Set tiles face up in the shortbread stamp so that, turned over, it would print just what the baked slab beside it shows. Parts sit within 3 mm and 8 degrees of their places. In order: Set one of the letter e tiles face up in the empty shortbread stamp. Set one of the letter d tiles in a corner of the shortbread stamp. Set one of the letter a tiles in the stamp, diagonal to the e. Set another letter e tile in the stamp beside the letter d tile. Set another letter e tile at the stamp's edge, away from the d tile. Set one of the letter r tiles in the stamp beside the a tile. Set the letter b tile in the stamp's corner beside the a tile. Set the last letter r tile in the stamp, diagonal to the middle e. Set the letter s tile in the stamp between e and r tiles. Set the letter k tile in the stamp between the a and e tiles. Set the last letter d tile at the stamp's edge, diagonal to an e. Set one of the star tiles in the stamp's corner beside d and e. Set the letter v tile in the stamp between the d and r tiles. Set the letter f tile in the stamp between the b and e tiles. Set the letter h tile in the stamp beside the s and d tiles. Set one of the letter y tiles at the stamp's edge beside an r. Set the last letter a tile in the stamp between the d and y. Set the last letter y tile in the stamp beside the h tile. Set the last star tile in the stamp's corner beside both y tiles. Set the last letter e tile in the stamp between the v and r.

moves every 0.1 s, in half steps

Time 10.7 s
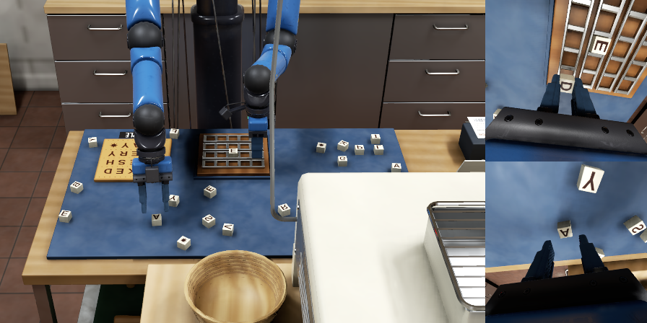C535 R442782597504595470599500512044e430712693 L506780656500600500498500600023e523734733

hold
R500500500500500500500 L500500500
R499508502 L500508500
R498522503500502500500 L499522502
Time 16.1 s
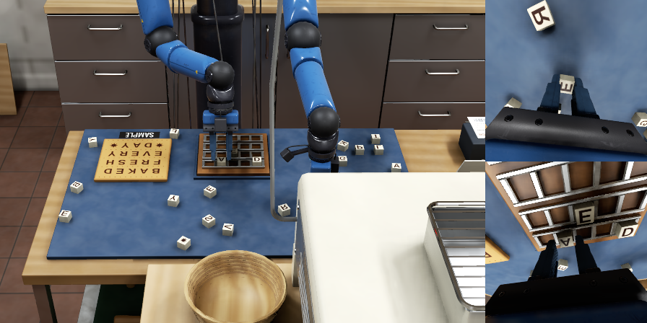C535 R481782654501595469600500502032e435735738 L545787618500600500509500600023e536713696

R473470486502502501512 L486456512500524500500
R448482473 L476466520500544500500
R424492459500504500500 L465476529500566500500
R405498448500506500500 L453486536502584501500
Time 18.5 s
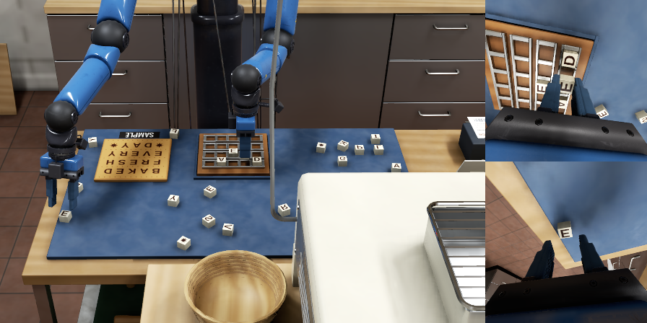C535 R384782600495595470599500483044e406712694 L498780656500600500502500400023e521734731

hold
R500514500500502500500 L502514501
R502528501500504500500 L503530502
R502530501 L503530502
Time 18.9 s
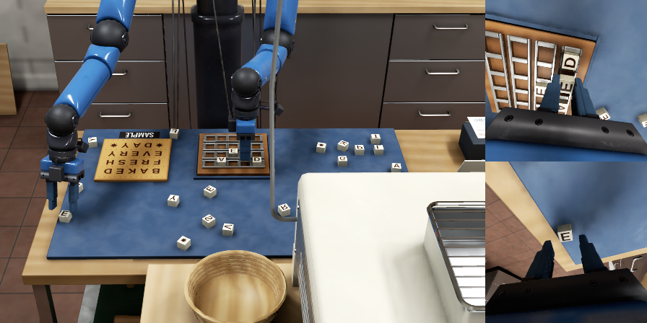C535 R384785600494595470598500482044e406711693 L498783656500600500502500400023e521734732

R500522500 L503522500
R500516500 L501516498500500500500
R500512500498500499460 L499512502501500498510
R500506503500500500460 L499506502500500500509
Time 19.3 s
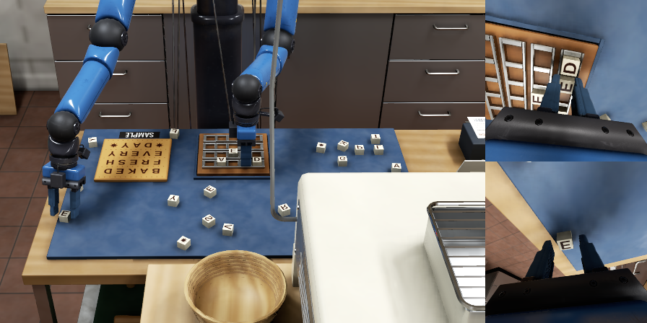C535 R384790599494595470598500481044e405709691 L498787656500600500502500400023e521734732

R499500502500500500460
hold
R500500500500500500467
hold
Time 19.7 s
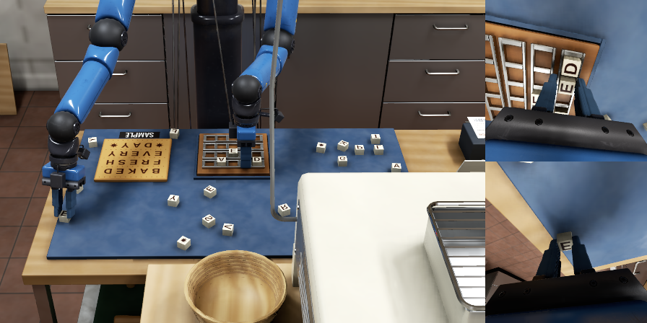C535 R384790600494595470598500481023e405709691 L498787656500600500502500400032e521734732

R500496500 L500496500
R500482500 L500480500
R502466501 L501466498500498500500
R510458510 L508464496500494500500
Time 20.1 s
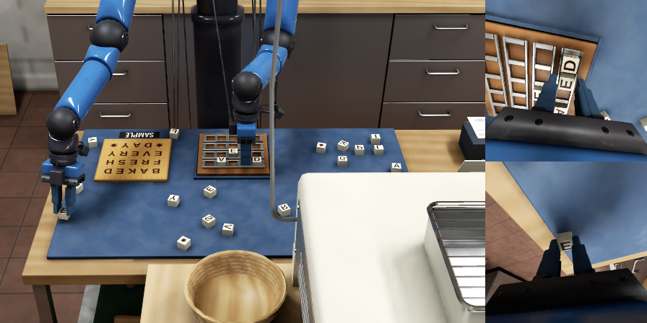C535 R384786600494595470598500481023e406711693 L498784656500600500502500400032e521734732

R522456518 L520470489500486503512
R542464534500498500500 L538482480499474504500
R562476551500496500500 L558492470499462504500
R579488565500494500500 L572498463500454507500
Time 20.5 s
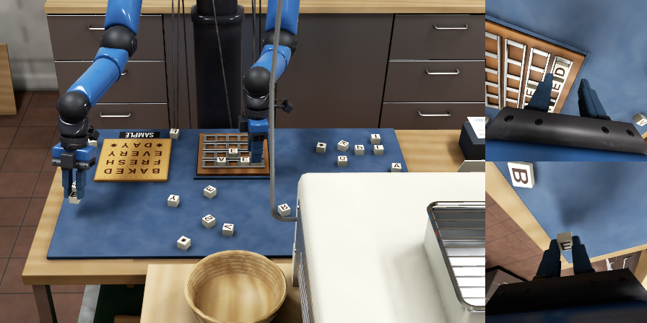C535 R392778607495595469598500483023e411721704 L506779651497600499521500402044e523733729

R589492572500494500500 L580498456499448509500
R594496575500494500500 L582498452497444508500
R594498575501492498500 L582498452495444507500
R591498576501492498500 L584498453494444505500
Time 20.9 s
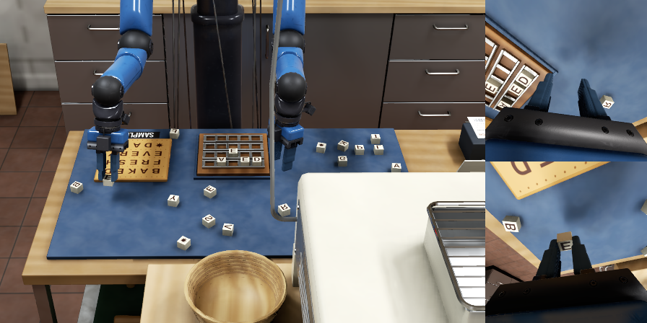C535 R409777621496595469599500487023e419731721 L522779643492600496554501416044e529731723

R591500576501494498500 L584500453492444504500
R592500574500494500500 L583500451492446504500
R594502575500494500500 L585502452492446504500
R594502575501494498500 L585502452491444503500
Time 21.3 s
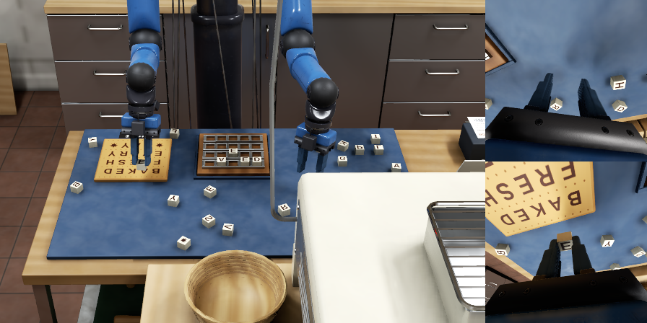C535 R432776640497595468600500492023e424736736 L543779631491599486587501450044e536728718

R591504576503494500500 L585504452491444503500
R591504576501494498500 L586504453492444501500
R591506576501492498500 L586506453490444500500
R591506576500492500500 L586506453490444500500
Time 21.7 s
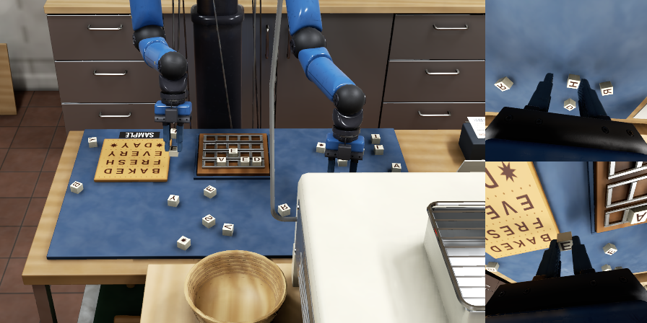C535 R451777657499595469600500497023e424738748 L562781621498597477600501492044e542724711

R591506573500494500500 L586506453491446499500
R582506567501494498500 L579506457492452497500
R570506556501494498500 L567506464492458497500
R550506540 L547504474494470498500
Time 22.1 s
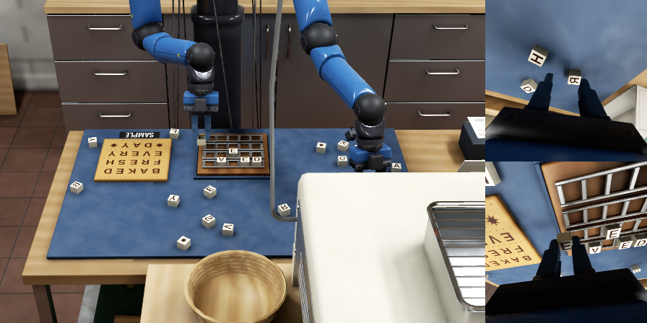C535 R469778672500595469600500501023e423738754 L580782612508596472596501529044e549716703

R532504525 L527502485497482498500
R514502512 L509500494
L501498498498498499500
hold
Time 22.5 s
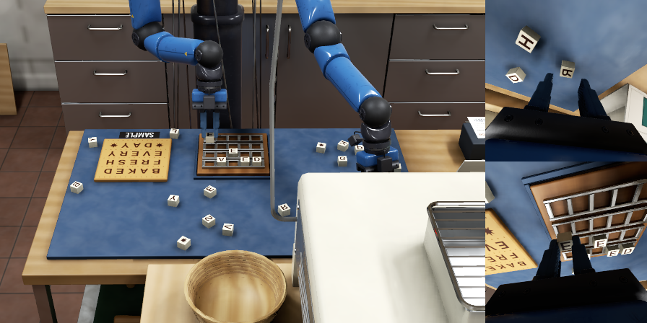C535 R473779675500595469600500502023e423738754 L584783610511595472593500537044e550714700

hold
R500514500500498500500 L498514499
R500528500 L498528499500502500500
R499528502 L500528500
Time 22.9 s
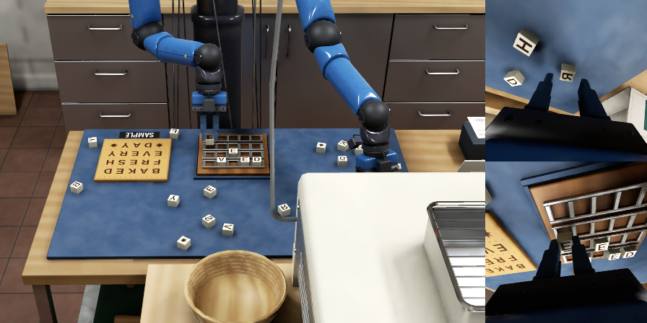C535 R473782675501595469600500503023e423738755 L583786609511595472593500536044e551713700

R499522502 L499522502500502500500
R500516500 L499516502
R499512502500500500510 L500510500500500500460
R500508500500500500509 L500506500500500500460
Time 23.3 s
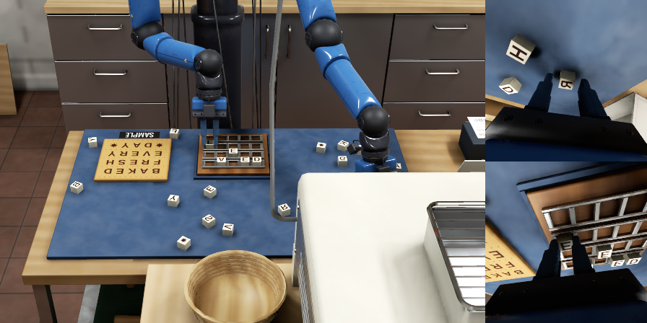C535 R473786675501595469600500503023e422738755 L583790610511595472593500536044e551712699

L500502500500500500460
hold
L500498500500500500466
hold
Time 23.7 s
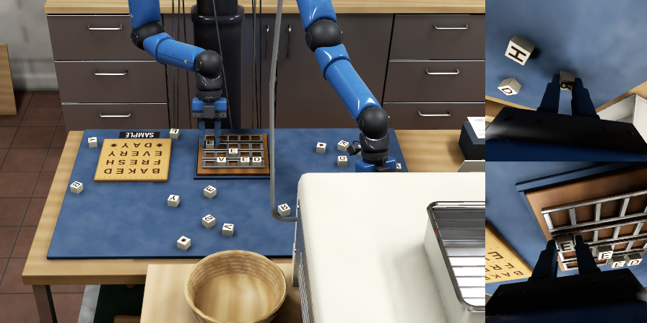C535 R473786675501595469600500503032e422738755 L583790610511595472593500536023e551712699

R500496500 L500496500
R500482500 L500482500
R498468499 L497466500
R491466496502502501500 L488456506500496500500
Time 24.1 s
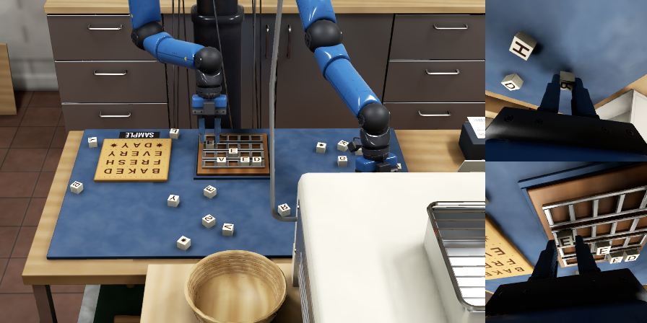C535 R473782675501595469600500503032e422738755 L583786609511595471593500536023e551713700

R478470490503504500512 L475456514500492500500
R458482480504506498500 L454466527500484500500
R437494471506510499500 L432478538501476498500
R423498463507512500500 L412486549501470498500
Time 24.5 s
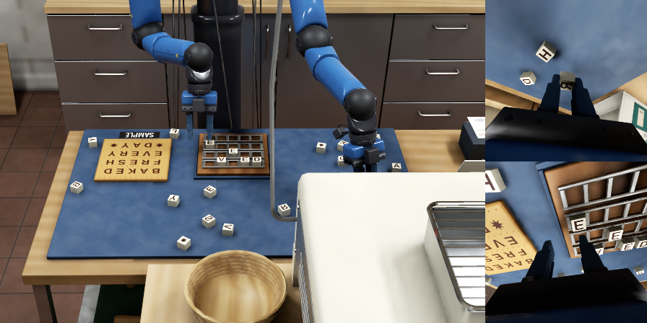C535 R464778671500596472600499498044e423738754 L574779615514595473589500546023e544721708

R413500457509514501500 L401492555500466500500
R410500457509514501500 L398496558500464500500
R410500457510514500500 L398498558502464501500
R410500457510516500500 L398498558502464501500
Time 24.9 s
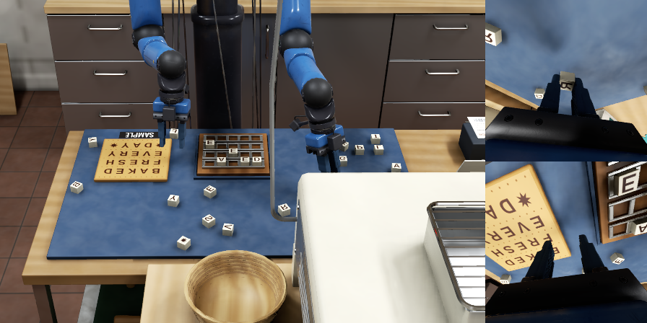C535 R445779661498598479599500487044e424738748 L552777627521595478573500568023e533729719

R412500455507516500500 L398500558500464500500
R412502455507514500500 L398500558500464500500
R412504455508514499500 L398500558502464501500
R410504457508514499500 L398502558502464501500
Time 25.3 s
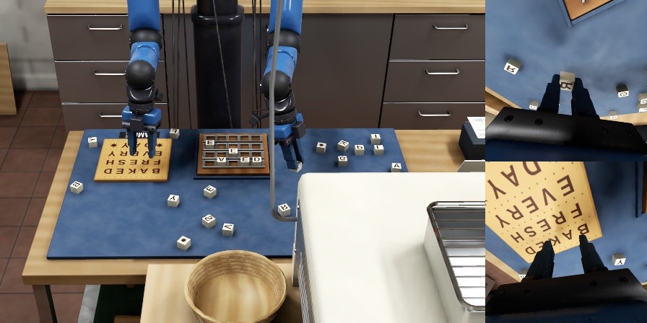C535 R425779651497599486597500476044e423736737 L529777640527595484552500585023e525733727

R412506458508514499500 L397504557500464500500
R413508457508514499500 L396504559500464500500
R412508455508514499500 L397504560502464501500
R412506455508514499500 L398506558502464501500
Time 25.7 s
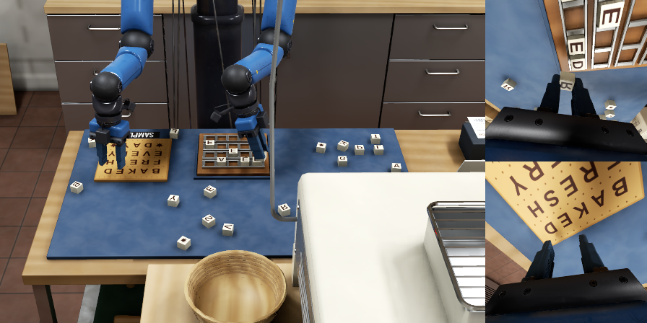C535 R406781641498600493594500466044e417732724 L507777652530595492527500596023e518733731

R415508458507514497500 L398506556502464501500
R423508461507514497500 L406504551502468501500
R434506466507512497500 L419504546502474501500
R453502477503508500500 L443504533499480502500
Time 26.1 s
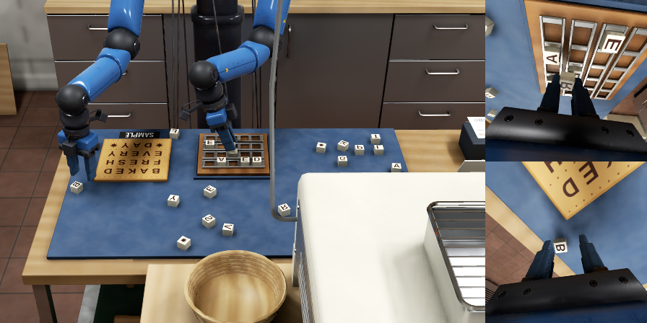C535 R391783633500600499590500457044e409725710 L488778662531595499506499600023e511732731

R472502488500504500500 L466502520499488502500
R491500496 L486500510
R498498499 L498500503502498501500
hold
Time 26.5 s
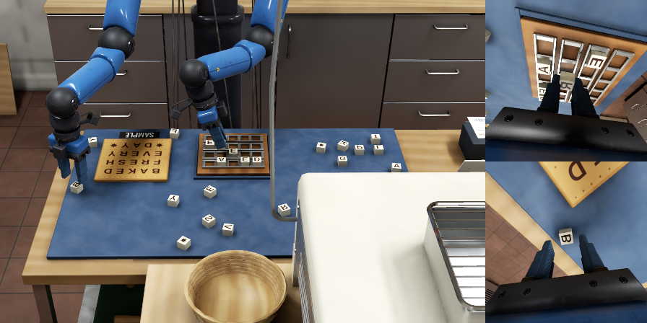C535 R385783630500600500589500455044e407723707 L482779666531595501498500600023e509731731

hold
hold
hold
R501514498 L498516499
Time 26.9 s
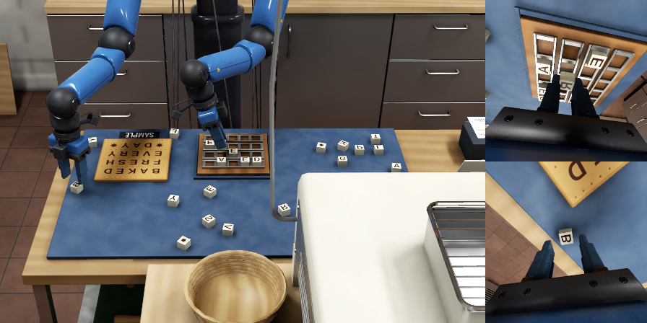C535 R385783630500600500589500455044e407723707 L482779666531595501498499600023e509731730

R503528500502500501500 L498530499
R503528500 L498530499
R500522500 L500522500
R500516500 L500516500
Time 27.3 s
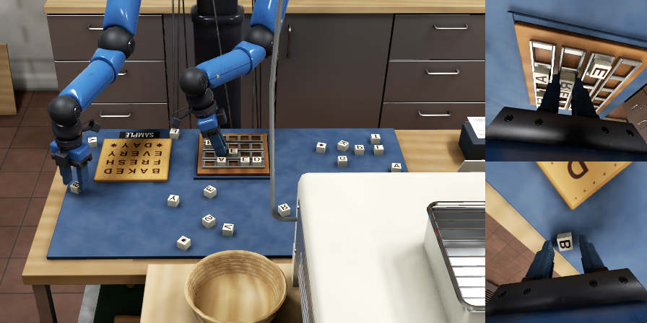C535 R386789630500600500589501455044e407722706 L482785665531595501498499600023e509731730

R499512502500500500460 L499512502500500500510
R500506500500500500460 L499514502500500500509
R500504497500500500460
R500502497
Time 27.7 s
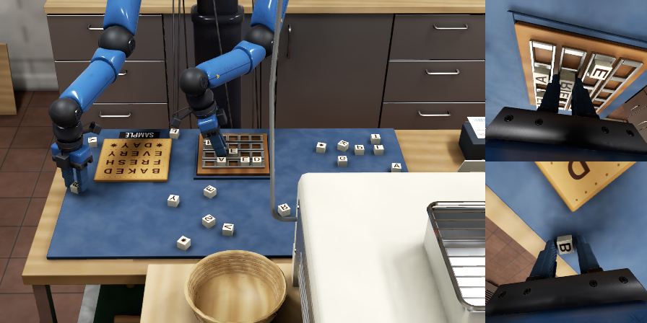C535 R386790630499600500589501455028e407722706 L482785665531595501497500600023e509731730

R498502499501500498472
hold
R498498499 L500498500
R500484500 L500482500
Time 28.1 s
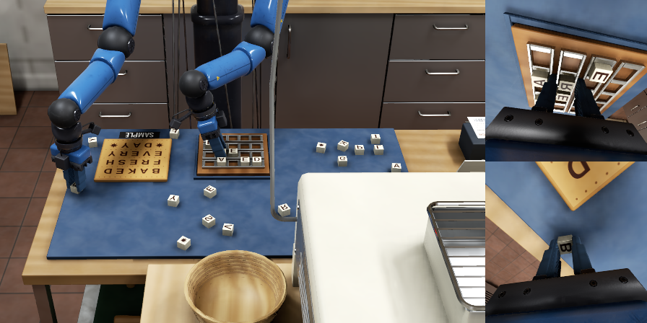C535 R385790630500600501589500455023e407722706 L481786666531595501497500600032e509732731

R502466501 L501466498500502500500
R512456504500492500500 L506462492500506500500
R529456508500482500500 L514470483500510500512
R553464515500466500500 L527482465500518503500
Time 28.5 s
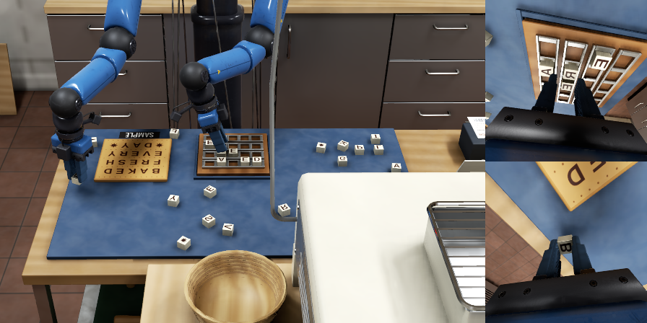C535 R388782631500600500592500461023e409724708 L483779664531595500502500600032e509731730

R578474521500448500500 L537492448499528504500
R599484525500434500500 L546498434501536506500
R610492528500428500500 L553498427501540506500
R615496531501424498500 L555498424501542506500
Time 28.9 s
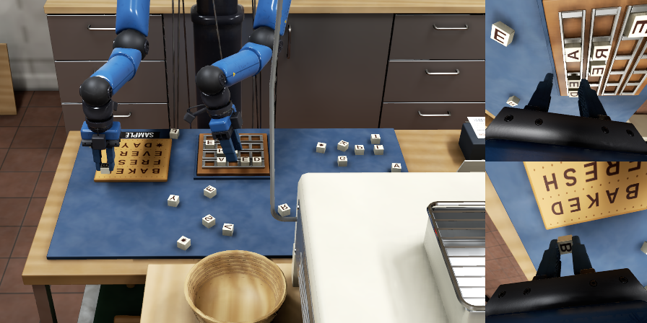C535 R408778636499600500600501507023e417729716 L493778650526596493527500596044e513730725

R615496531501422498500 L553502425502544504500
R615498531501422498500 L553502425500544503500
R613500530500424500500 L554504426502542504500
R613502530500424500500 L551506426502542504500
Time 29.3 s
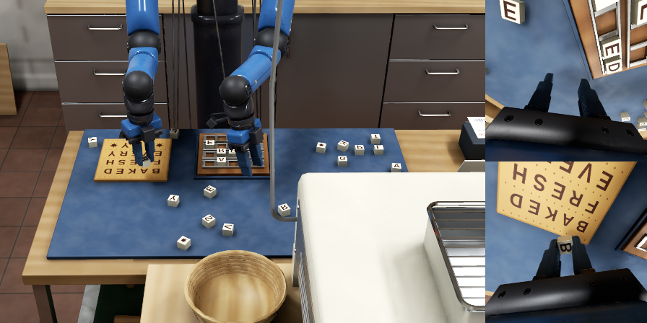C535 R434778644499600500579501561023e425732722 L505779634519597488556499583044e516727717

R615504531501424498500 L551508426502542504500
R615504531501424498500 L553508427502542504500
R613504530501424498500 L553508427502542504500
R602506525501432498500 L547510436503538502500
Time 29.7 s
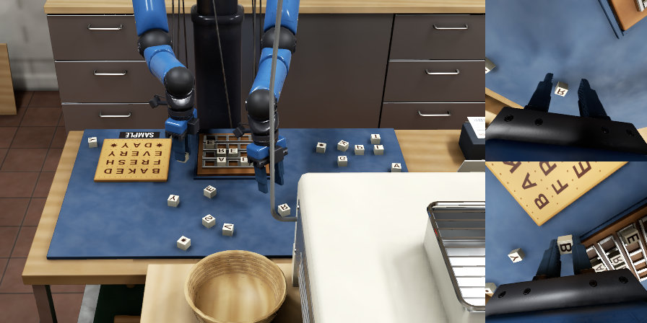C535 R459779651500600500532500595023e432732725 L517781618512598485580500561044e521721706

R587506522500442500500 L539508444503532502500
R562504516500458500500 L527506461502524501500
R535502510500476497500 L516502477500514500500
R515500506500490497500 L506500492500506500500
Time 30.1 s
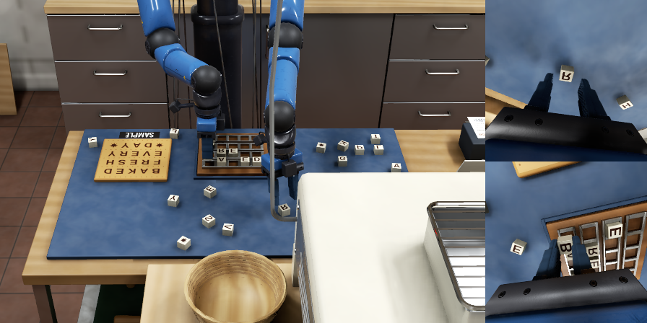C535 R473780654500600500499500600023e437731725 L523783608508599485589500545044e524713696

L501498498
R499498502500500500500
hold
R498502499 L500502500
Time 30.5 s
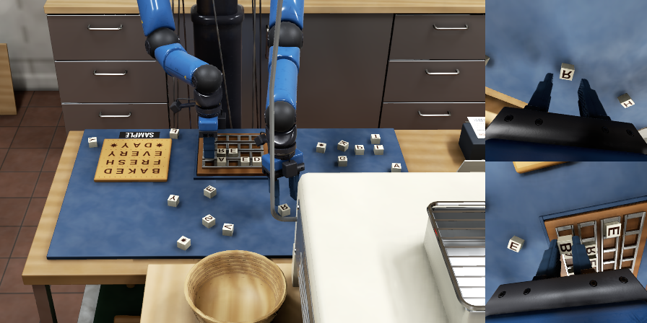C535 R473780655500600500498500600023e437732725 L524783608508599485590500544044e525713696

R498514499 L499514502
R497526500 L499526502
R497528500 L499526502
R498522499 L500520500499502502500
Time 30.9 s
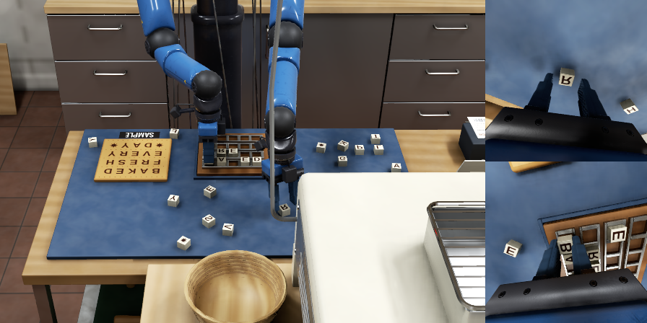C535 R473784655500600500498500600023e437732726 L524787608508599485590499544044e524712695

R500516500 L500516500
R500514500500500500510 L500512500500500500460
R500514500500500500509 L500506497500500500460
L500504497500500500460
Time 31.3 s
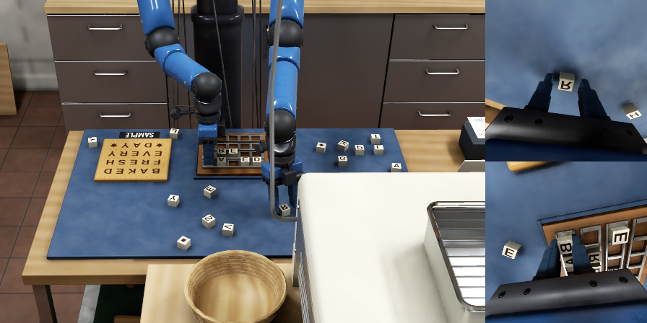C535 R473785655500600499498501600023e437732726 L523790609507599484590500544044e525711694

hold
L500502497500500500462
hold
R500494503 L500496503
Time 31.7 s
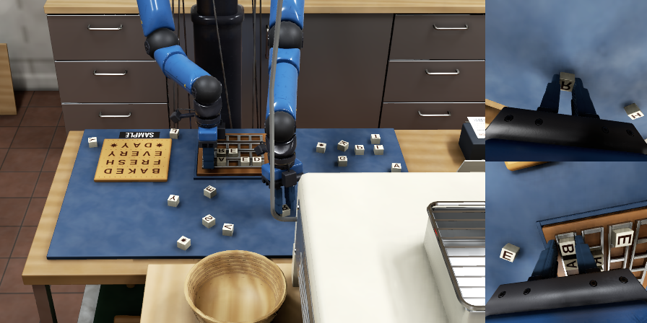C535 R473787654500600500498500600032e437732726 L523790608507599484590500544023e525712695

R500480503 L500482503
R500468500 L500466503
R500466490501504498500 L496456509500502500500
R500472478501508496512 L490458525501504498500
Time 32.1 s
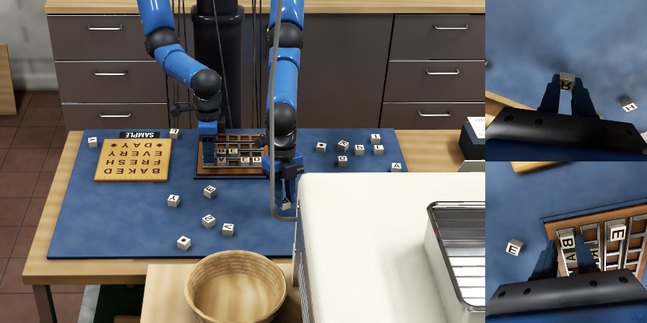C535 R473782654500600500498500600032e437731725 L523785609507598484590501544023e525714697

R503482461500516490500 L481466548501508498500
R504490442499524484500 L475476570500512500500
R504494427496530478500 L467484589500516500500
R506494419494534477500 L463490601502518501500
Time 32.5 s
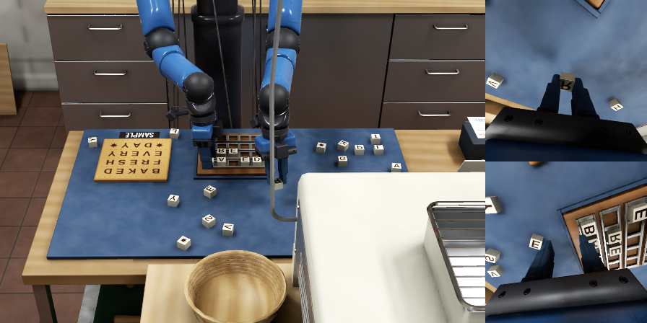C535 R474779644510600499513500599044e437728717 L519778621506598483593500537023e524725712

R505496413494536477500 L461496605502520501500
R504498410492534477500 L462500603501520498500
R504502410489534478500 L461502605501518498500
R504504410489536478500 L461502605502518501500
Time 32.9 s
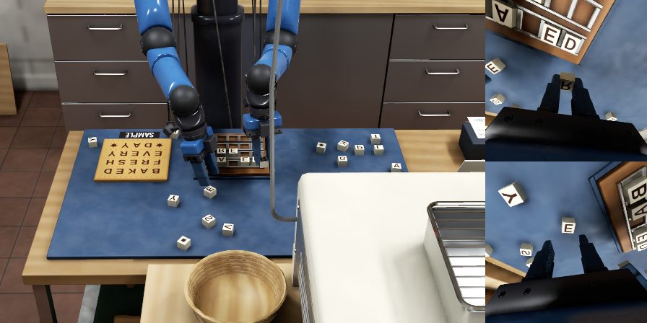C535 R475779622527595488541500591044e436722706 L509777646504598483598500522023e523734733

R503506412486536478500 L463504606502520501500
R501506411485536480500 L462508603500520500500
R501508418485532482500 L466508594500518500500
R500506430486528485500 L471508580502514501500
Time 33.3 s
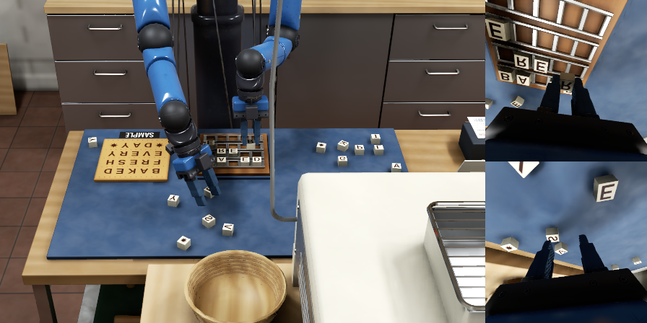C535 R476780603536589471563499577044e436715697 L501778668501598482600500507023e526738752

R500506451490520490500 L480506557502510501500
R501504471493512495500 L487504532502506501500
R500502486 L494502515
hold
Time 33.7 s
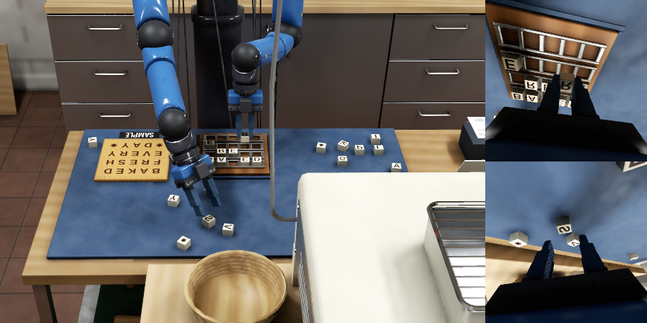C535 R476781596537585463571500571044e436711693 L498779676500599483600501502023e529738758

hold
hold
R502516501498502499500 L499516502
R502530501 L500530503
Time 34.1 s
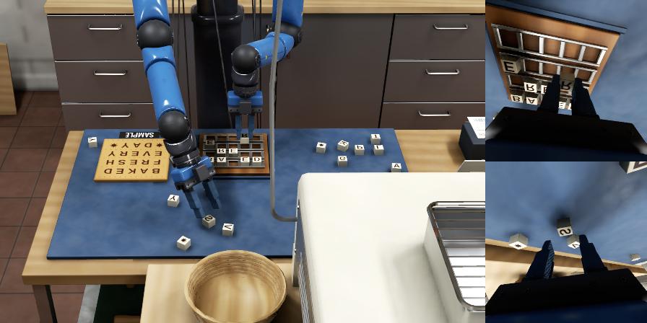C535 R476784596537585462572500570044e437711692 L497781676500599483600501502023e529738758

R502530501500502500500 L500530503498502499500
R500520500 L500524500
R499516502 L500516500500500500500
R500512500500500500460 L500512500500500500510
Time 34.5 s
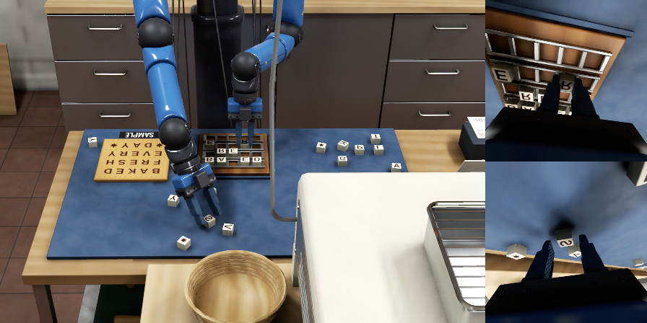C535 R476789596537585462572500569044e437708690 L498786676500598483600500502023e529738759

R500504500500500500460 L500506500500500500509
R500500500500500500460
R500502500500500500466
hold
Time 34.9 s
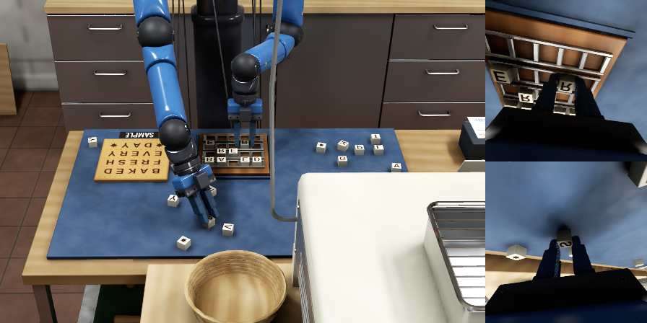C535 R476789596537585462572500569023e437707689 L498787677500598483600500502032e529738759

hold
R500498500 L500496500
R500484500 L500482500
R500466500 L500466500
R499456502 L507464500500502500500
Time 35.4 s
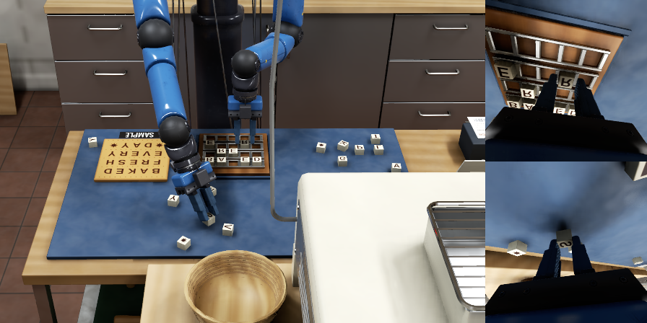C535 R476785595537585462572500569023e437710692 L498783676500598483600500502032e529738759

R500456503 L519472504503504500500
R503466509500510500500 L538484505503508500500
R508480520500520500500 L554494503503514500500
R515488537500538500500 L567498505506518499500
